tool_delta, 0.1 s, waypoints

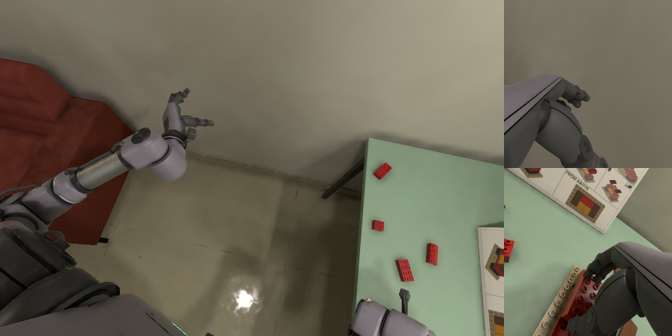R 422 774 -178, 0 100 0, 91 0 -42, 57, tips 16 10 125, 24 82 125, 5 82 125, -12 43 56, -28 40 50. L -163 585 419, 51 56 66, 65 25 -72, 96, tips 15 12 123, 26 -106 124, 5 -106 125, -16 -106 122, -40 -102 103. Base. Camera 832, 0 93 36, 100 0 0

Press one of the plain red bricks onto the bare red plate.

R500499504500500500486t504543488i498478496m500477494r500499500l500500500 L500500500t500500500i500500500m500500500l500500500 B500500500
